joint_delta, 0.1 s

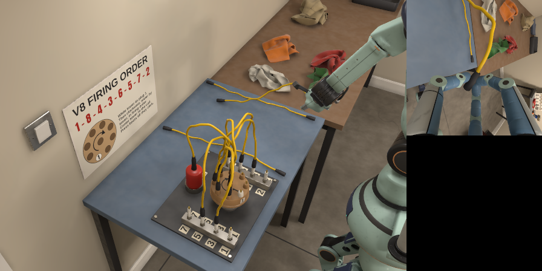R joints 9 2 144 94 -37 11, 324 -204 1031, 24 -65 -72, -59 -69 42, 8, tips 0 -16 145, 6 8 141, -6 8 140. Torso joints 292. Base. Camera 113 960 1904, 37 -63 -69, -86 -52 1

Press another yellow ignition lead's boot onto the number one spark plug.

R350506490599333590492t500522487i484486487m514487488 B500500500
